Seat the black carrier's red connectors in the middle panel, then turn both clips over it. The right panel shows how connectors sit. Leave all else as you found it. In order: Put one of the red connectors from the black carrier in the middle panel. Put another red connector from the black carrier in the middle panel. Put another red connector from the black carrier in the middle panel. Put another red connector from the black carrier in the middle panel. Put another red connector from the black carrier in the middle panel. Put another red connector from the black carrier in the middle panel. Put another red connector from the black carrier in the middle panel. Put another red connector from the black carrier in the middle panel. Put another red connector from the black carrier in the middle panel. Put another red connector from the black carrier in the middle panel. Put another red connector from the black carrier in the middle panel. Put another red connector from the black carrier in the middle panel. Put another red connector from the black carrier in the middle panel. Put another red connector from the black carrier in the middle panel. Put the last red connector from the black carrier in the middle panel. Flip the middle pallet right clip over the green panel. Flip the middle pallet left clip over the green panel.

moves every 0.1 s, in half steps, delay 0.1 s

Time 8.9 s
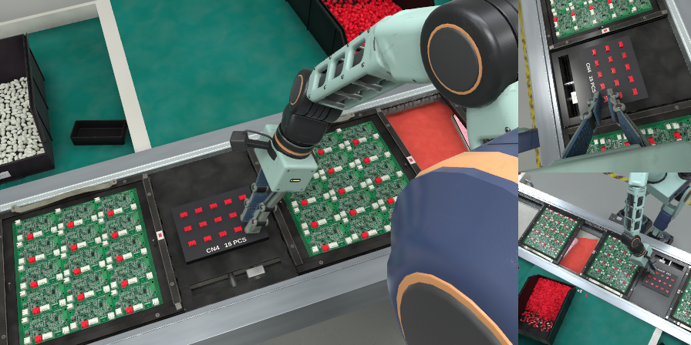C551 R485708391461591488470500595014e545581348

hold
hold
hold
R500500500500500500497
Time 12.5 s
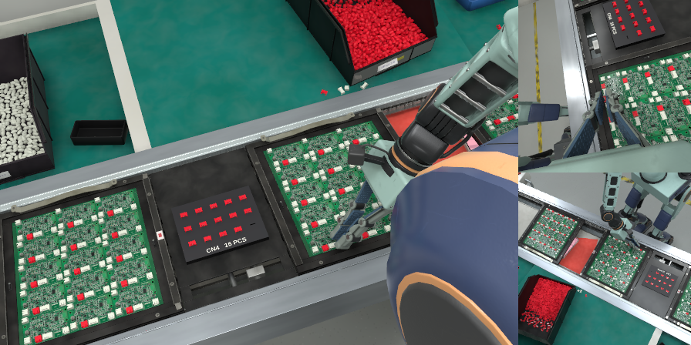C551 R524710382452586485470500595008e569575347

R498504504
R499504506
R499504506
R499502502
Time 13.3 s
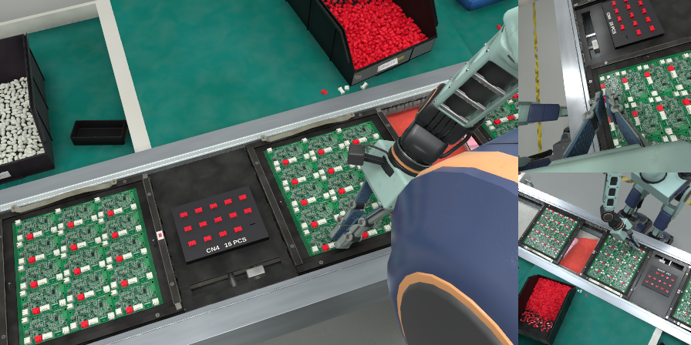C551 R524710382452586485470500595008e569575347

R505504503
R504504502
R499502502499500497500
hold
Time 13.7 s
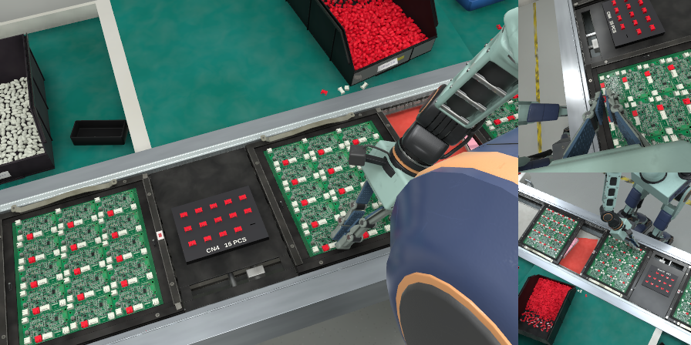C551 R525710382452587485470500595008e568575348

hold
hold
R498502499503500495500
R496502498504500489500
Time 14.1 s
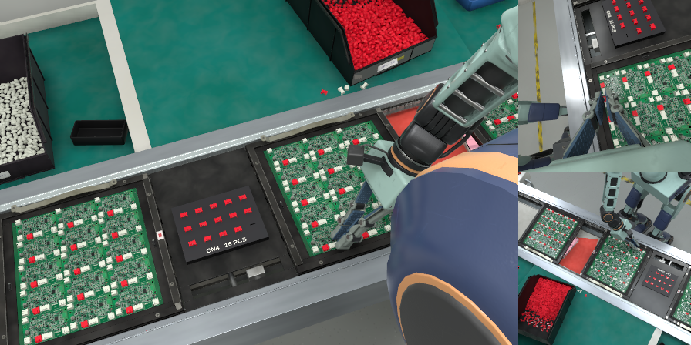C551 R524710382454587485470500595008e568575347

R496504498504500489500
R496504498504500493500
R498504499502500496500
hold
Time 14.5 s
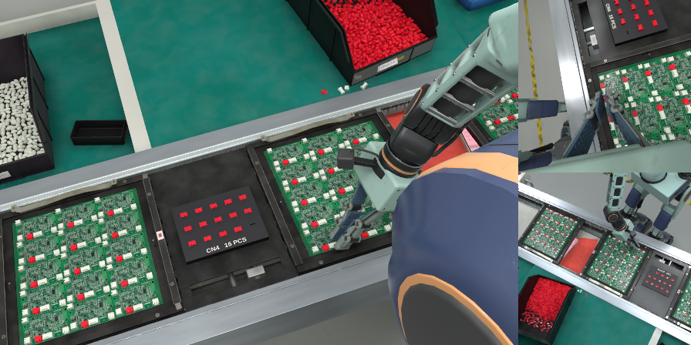C551 R524710382460591488470499595008e565573345

hold
R500500500
R500498500500500500510
hold
hold
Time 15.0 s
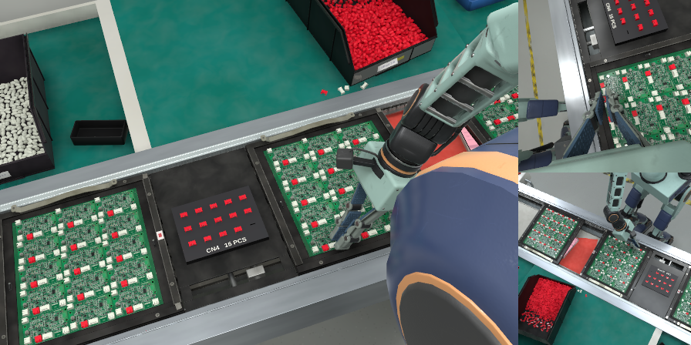C551 R524710382460591488470500595013e564573344

hold
hold
R500498500
R500496500
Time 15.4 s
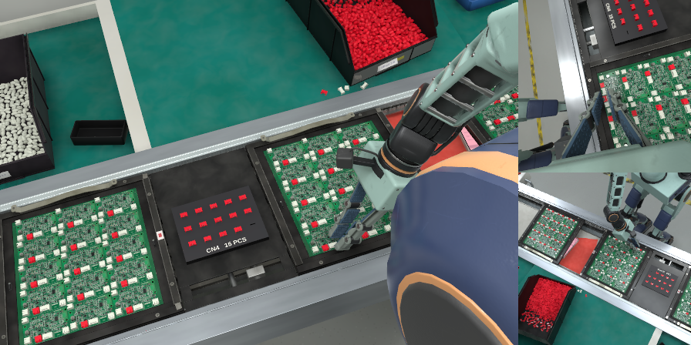C551 R524710382460591488470500595017e564573344

hold
hold
hold
R488486500500500500504
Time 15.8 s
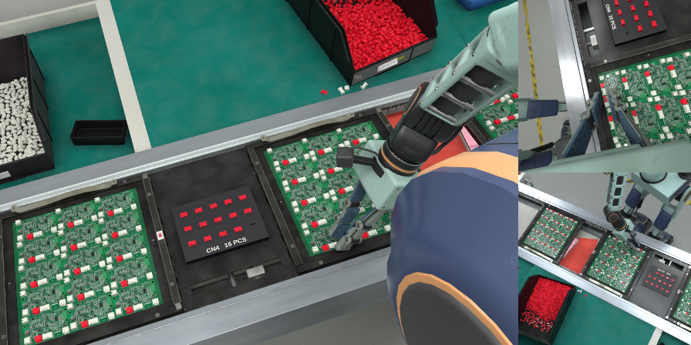C551 R524710382460591488470500595018e565573344

R476474503
R451472507
R431480510
R411490513
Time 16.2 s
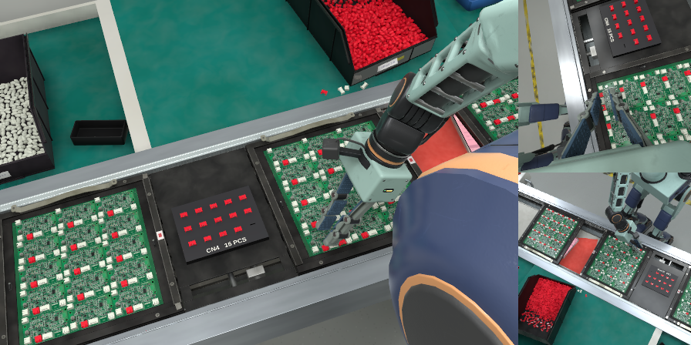C551 R514704384460591488470499595022e560572341

R404498514
R396500516
R396500516500502500500
R411500513
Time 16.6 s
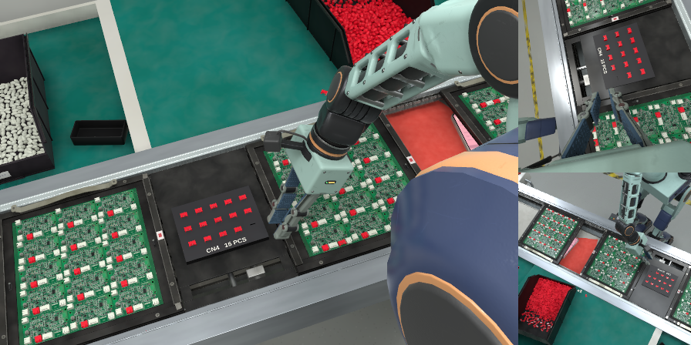C551 R492704387460591487470500595022e550576344

R425502512
R445504509502500501500
R463506505
R480506503
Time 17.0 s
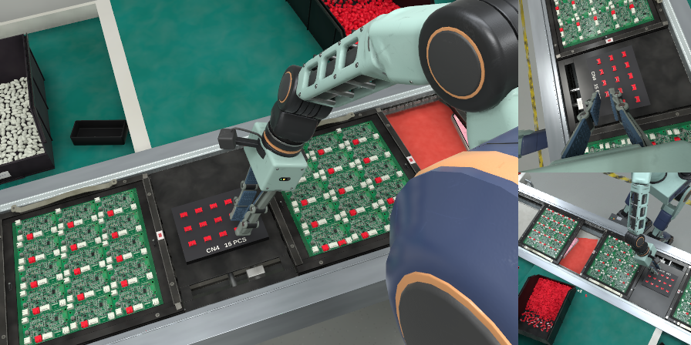C551 R480705389461591487470500595022e543580346

R490504501
R497504501
R500502500
hold
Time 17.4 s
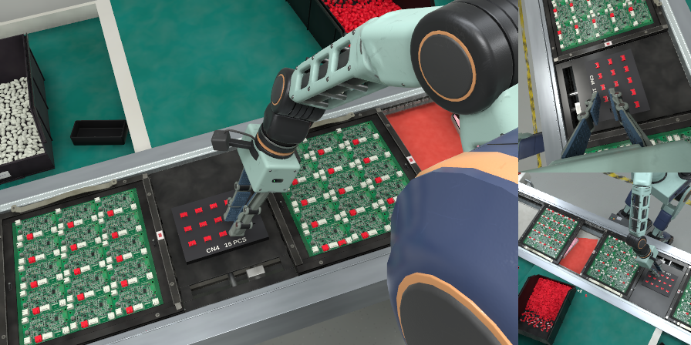C551 R479706389460591488470500595022e542581346

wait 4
R501508498500500500492
R501514498
R501512498
R500508500
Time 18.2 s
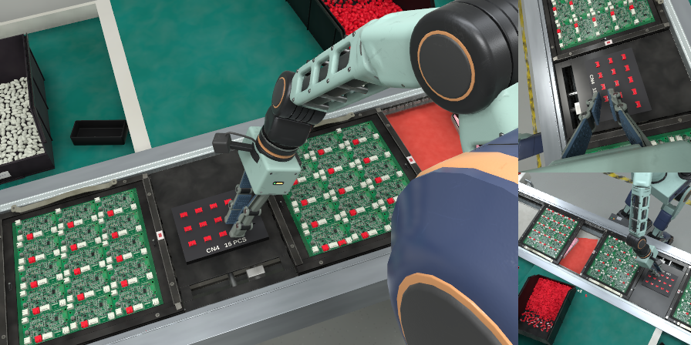C551 R479708389460591488470500595014e542582347

hold
hold
R500498500500500500493
hold
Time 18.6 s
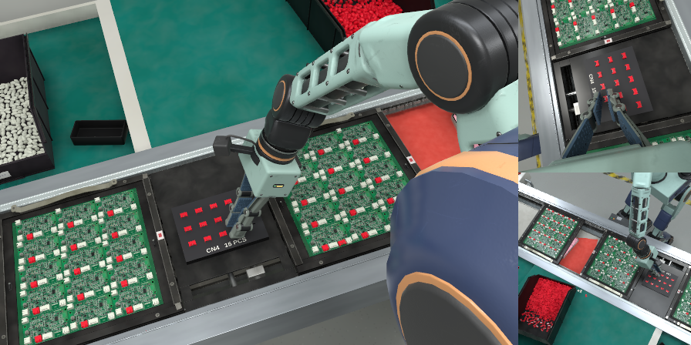C551 R479708389460591488470500595014e542582347

hold
hold
hold
R500500500500500500497
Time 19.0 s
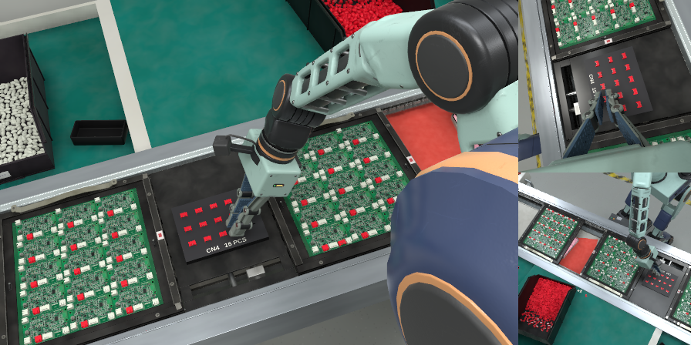C551 R479708389460591488470500595008e542582347

hold
hold
R500494500
R502486501
R511484501
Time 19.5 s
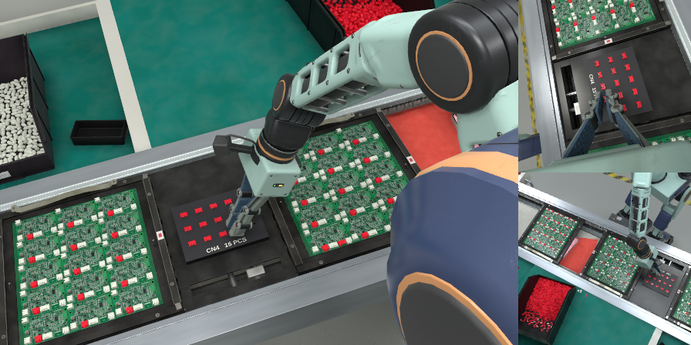C551 R479707389460591488470500595008e542581347

R523486499
R544490499499500502500
R564492499498500504500
R581496498498500504500
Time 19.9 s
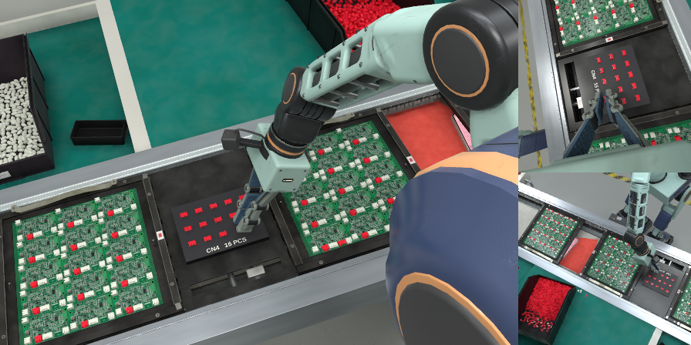C551 R486704389459591488470500596008e548578345

R590498499498500504500
R595500497498500504500
R597500498498498504500
R595500497498498504500
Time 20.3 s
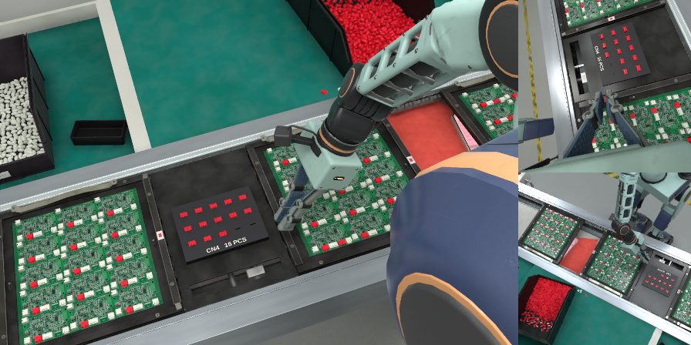C551 R506704388456589487471500596008e560574345

R594500499498500504500
R597500498498500504500
R595502497498500504500
R582504497496500503500
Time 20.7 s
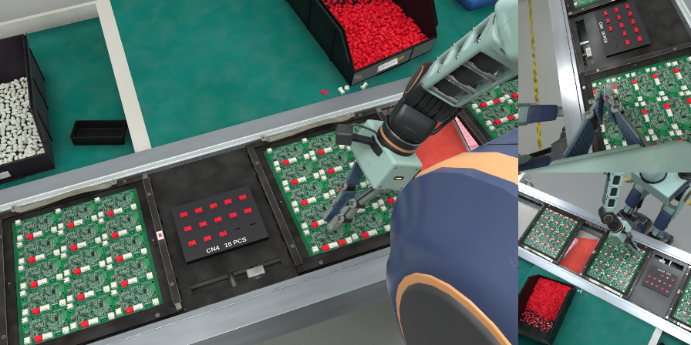C551 R526704387453587486470499595008e570573345

R569508499
R550514500499500502500
R535518499
R519516499
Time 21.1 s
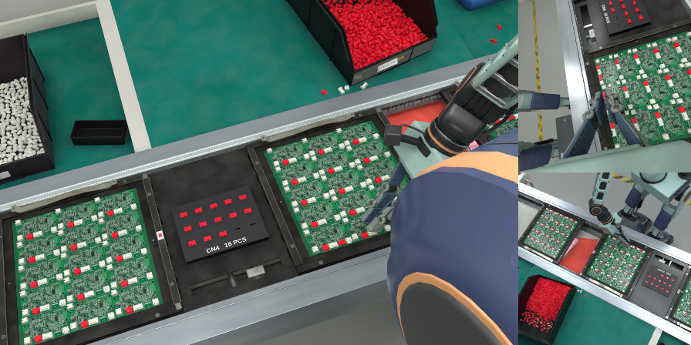C551 R540706387451586486471499596008e575574347

R509512500
hold
R502502501
hold
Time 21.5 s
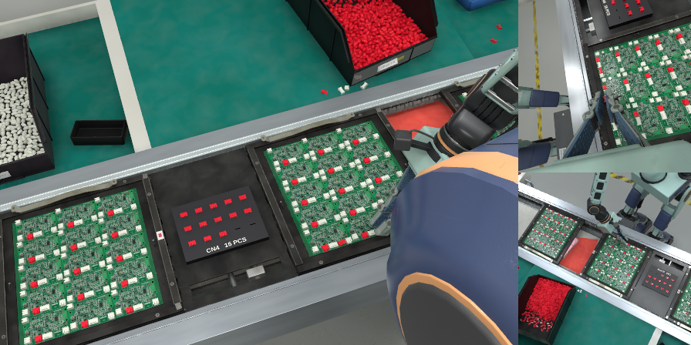C551 R542708387452586485471500596008e576575348

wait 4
R499502502
R500504504
R501506503
R500506500
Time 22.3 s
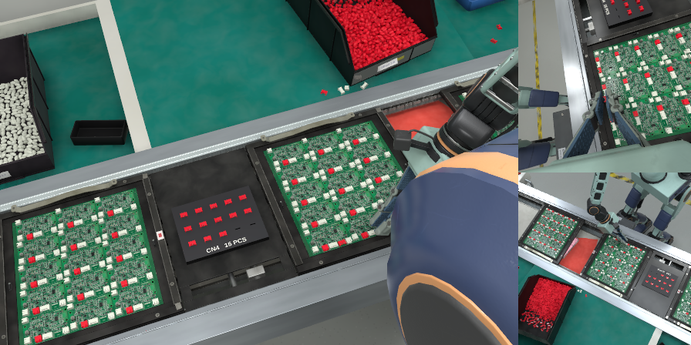C551 R542709387452586485470500596008e576576349

R500506500
hold
R501504503
R500504504
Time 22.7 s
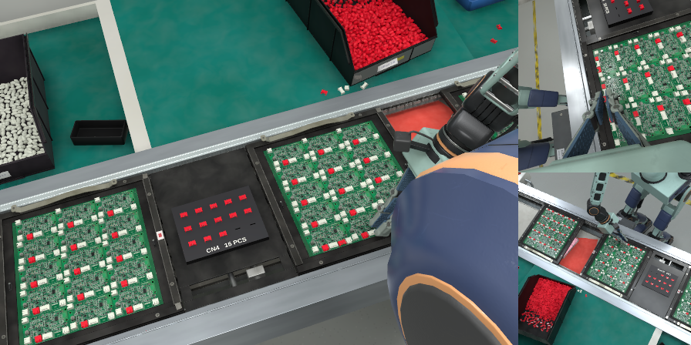C551 R542709387452586485470500596008e576576349

R499504506
R498504508
R498504504
R501502498
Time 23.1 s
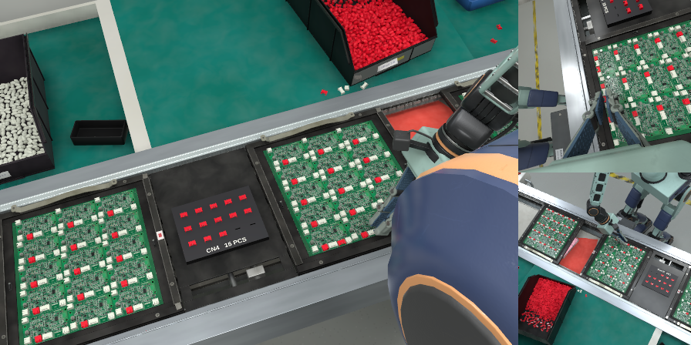C551 R542710388452586485470500596008e576576350

R500502496
R503502495
R504504497
R505504503
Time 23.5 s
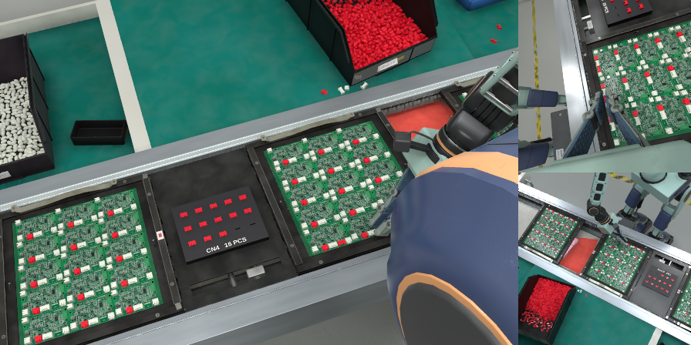C551 R542710388452586486471499596008e576576349

R504504502
R502504501499500497500
hold
hold
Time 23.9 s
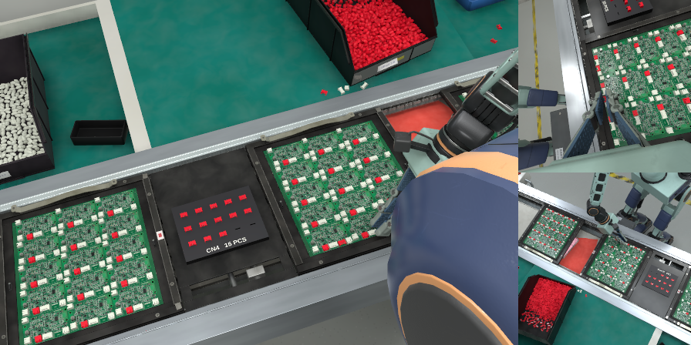C551 R542710388452587485470500596008e576576350

R498502499503500495500
R496504498504500489500
R495504497504500489500
R496504498502500492500
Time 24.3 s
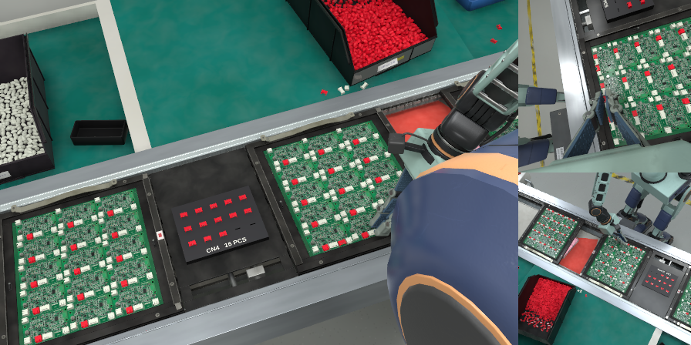C551 R542710388458590487471499596005e573575347

hold
hold
R488488498500500500516
R474474497
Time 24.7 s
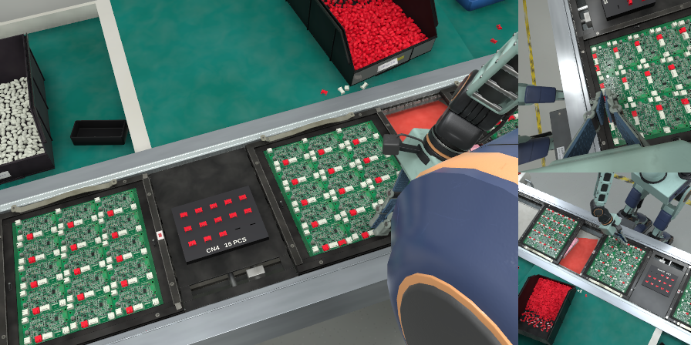C551 R541710388459590488471500596006e571574346

R449468497
R428474497
R410484499
R398494499498500499500
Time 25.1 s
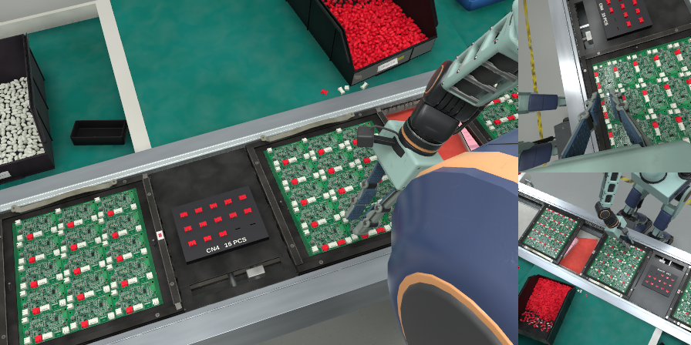C551 R526704387459591488470500596022e566572342

R394500499
R396502498
R396500498502500501500
R394500497
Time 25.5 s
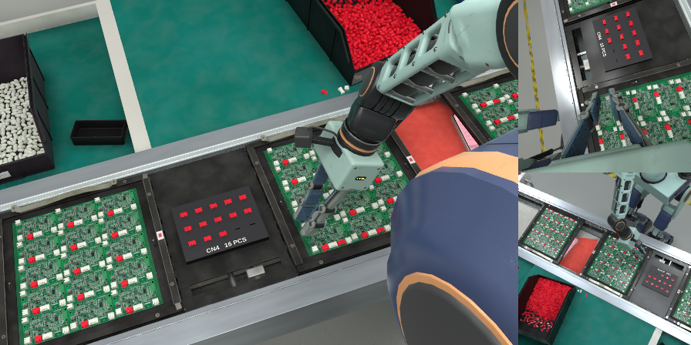C551 R503704387460591487470501595022e555575344

R394500499
R398500499
R408500498
R424500497
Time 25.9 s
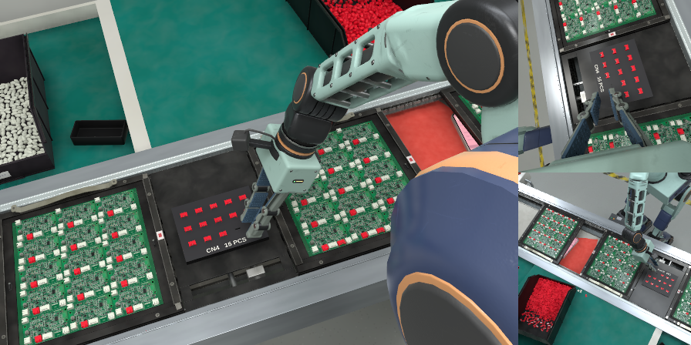C551 R481704387460591487470501595022e545579345

R444502499502500501500
R462506500
R479508500
R492506502
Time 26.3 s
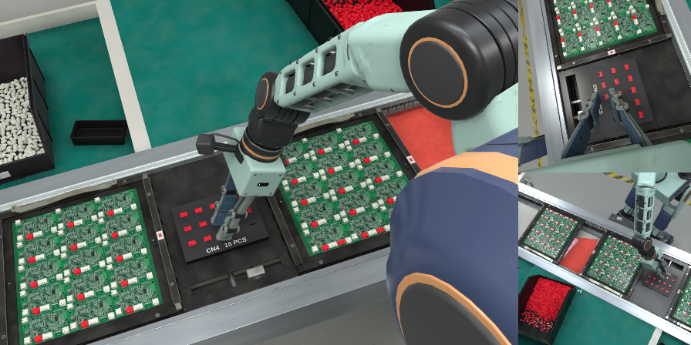C551 R472705387460591488470500595022e539582345

R497502501
R500500500
hold
hold
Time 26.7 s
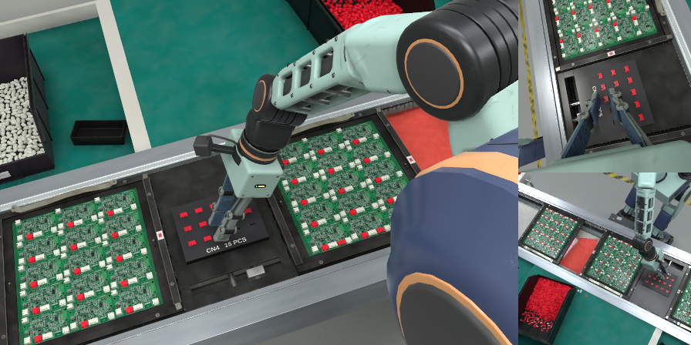C551 R472706387460591488470500595022e539582345

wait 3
R500508500500500500492
R500514500
R500514500
R500508500
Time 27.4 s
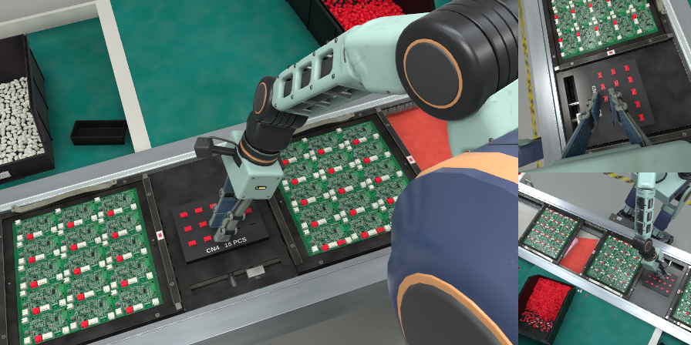C551 R472707387460591488470500595014e539583346

hold
hold
R501500498500500500493
hold
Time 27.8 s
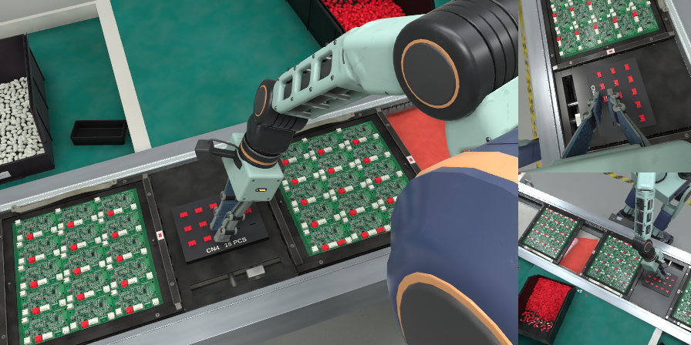C551 R472708387460591488470500595014e539583347

R500500500
hold
hold
R500500500500500500497
